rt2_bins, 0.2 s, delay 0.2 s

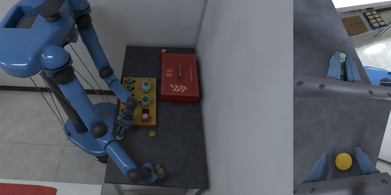R 608 -545 42, 60 37 -71, 53 -85 0, 61. L 338 -335 34, -34 -62 -71, -88 48 0, 13. Base. Camera 557 -911 1313, -4 56 -82, 100 6 -1

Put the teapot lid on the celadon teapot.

0 128 128 128 128 128 128 89 136 149 151 128 128 142 254 128 128 128
